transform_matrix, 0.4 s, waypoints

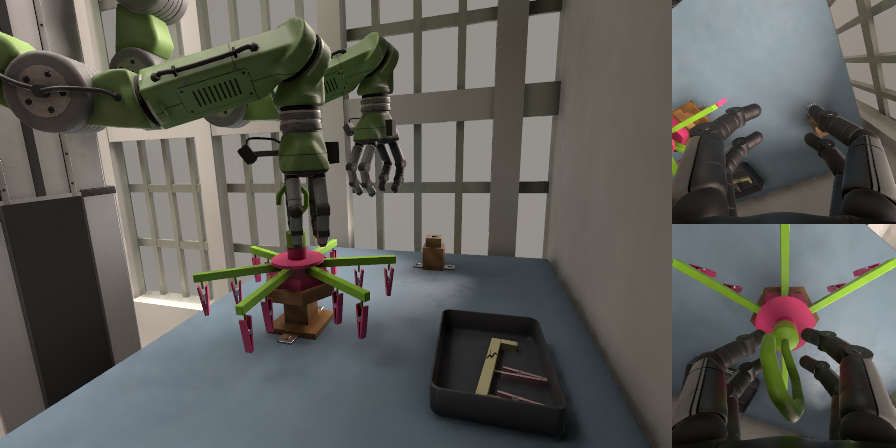R 473 162 148, 0 0 -100, -71 70 0, 38, tips 18 -27 147, 18 27 146, -18 26 147, -18 -26 146. L 443 430 184, 0 -1 -100, 25 97 0, 52, tips 19 34 147, 18 -34 147, -18 -34 147, -18 34 146. Base. Camera 837 -264 283, -57 79 -21, 81 58 -5
right matrix: -0.700 -0.714 0.001 0.473 -0.714 0.700 -0.002 0.162 0.001 -0.002 -1.000 0.148; gripper: 0.038; thumb: 0.018 -0.027 0.147; index: 0.018 0.027 0.146; middle: -0.018 0.026 0.147; ring: -0.018 -0.026 0.146
left matrix: -0.968 0.249 0.001 0.443 0.249 0.968 -0.005 0.430 -0.002 -0.005 -1.000 0.184; gripper: 0.052; thumb: 0.019 0.034 0.147; index: 0.018 -0.034 0.147; middle: -0.018 -0.034 0.147; ring: -0.018 0.034 0.146
base: 0.000 0.000 0.000

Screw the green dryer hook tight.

right matrix: 0.143 -0.990 -0.002 0.458 -0.990 -0.143 0.005 0.166 -0.005 0.001 -1.000 0.148; gripper: 0.039; thumb: 0.018 -0.028 0.147; index: 0.018 0.028 0.146; middle: -0.018 0.027 0.147; ring: -0.018 -0.027 0.146
left matrix: -0.968 0.249 0.001 0.443 0.249 0.968 -0.004 0.430 -0.002 -0.004 -1.000 0.184; middle: -0.018 -0.034 0.146
